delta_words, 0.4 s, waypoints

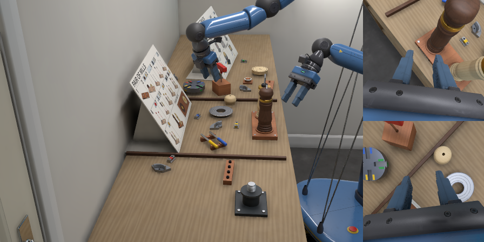R 98 665 1736, 28 91 29, 73 0 -68, 46. L 369 669 1478, -55 73 -41, -60 -1 80, 38. Base. Camera 1614, -2 45 89, 100 4 0

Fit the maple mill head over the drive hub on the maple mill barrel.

R left 49 down 21 away 75 tipaway 6 ccw 39 tipright 2 L left 72 up 63 away 36 tipaway 2 ccw 19 tipright 2 B500500500
